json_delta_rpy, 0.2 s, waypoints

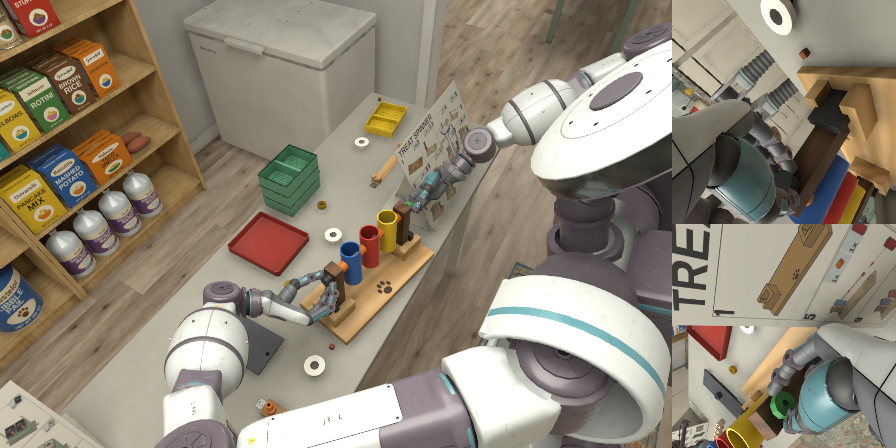R 459 -258 985, 20 98 0, 34 -7 -94, 0, tips 4 45 153, 40 74 155, 9 54 89. L 528 77 982, -20 -98 0, 85 -18 50, 18, tips 22 -36 153, 34 -74 154, 9 -76 154. Base. Camera 138 541 1907, 38 -53 -76, -84 -53 -6

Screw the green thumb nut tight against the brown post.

{"right": {"position": {"x": -0.1, "y": 0.0, "z": 0.0}, "rotation": {"roll": 0.2, "pitch": 0.0, "yaw": 0.4}, "thumb": {"thumb_x": 11.0, "thumb_y": 5.0, "thumb_z": 0.0}, "index": {"index_x": -4.8, "index_y": -7.3, "index_z": -2.3}, "middle": {"middle_x": 0.0, "middle_y": 0.0, "middle_z": 0.1}}, "left": {"position": {"x": 0.2, "y": 0.5, "z": 0.0}, "rotation": {"roll": 0.3, "pitch": 0.3, "yaw": -0.1}, "grip": 0.03, "thumb": {"thumb_x": 2.8, "thumb_y": -20.9, "thumb_z": -6.0}, "index": {"index_x": -1.9, "index_y": 9.2, "index_z": -3.1}, "middle": {"middle_x": -0.8, "middle_y": 10.3, "middle_z": -4.8}}, "base": {"forward": -0.1, "left": -0.1, "turn_left": 0.0}}
